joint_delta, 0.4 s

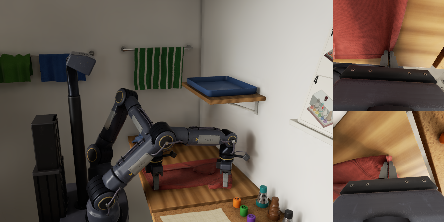R joints -14 49 -11 54 -13 80 38, 616 -175 19, 1 -1 -100, -48 -88 1, 5. L joints -43 38 17 98 -23 64 72, 301 -112 15, 1 -1 -100, 0 -100 1, 5. Torso joints 359. Base. Camera 68 -1358 729, 22 94 -27, 97 -23 -1

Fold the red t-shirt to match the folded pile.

R460479503483461532444501 L512463507526509470500501 B500500500
